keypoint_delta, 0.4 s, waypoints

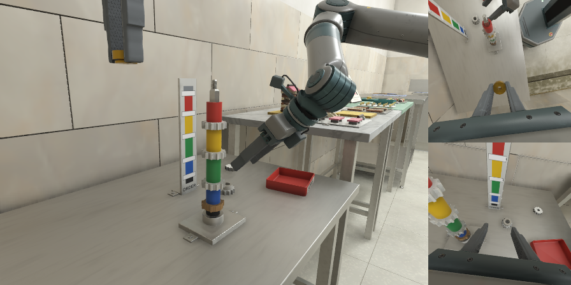R 82 194 621, -53 71 46, 65 0 76, 66. L -124 -36 377, 0 100 0, 73 0 -68, 33. Base. Camera 318, 0 23 97, 100 -1 0

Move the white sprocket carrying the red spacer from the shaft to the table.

R471382377502500499502500499 L500499500477501522524501478 B500500500
